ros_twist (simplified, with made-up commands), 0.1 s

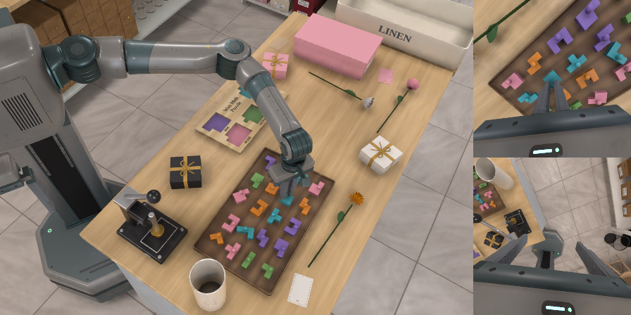R 521 2 401, 0 0 -100, 0 -100 0, 128. L 552 666 38, 0 0 -100, 0 -100 0, 12. Base. Camera 1048 244 1142, -51 25 -82, 45 89 0

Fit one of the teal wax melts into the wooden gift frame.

right_twist: {linear: {x: 0.000, y: 0.000, z: 0.000}, angular: {x: 0.00, y: 0.00, z: 0.00}}
right_gripper: {position: 0.128}
left_twist: {linear: {x: -0.072, y: 0.012, z: 0.127}, angular: {x: 0.00, y: -0.01, z: 0.26}}
left_gripper: {position: 0.007}
cmd_vel: {linear: {x: 0.000, y: 0.000}, angular: {z: 0.00}}
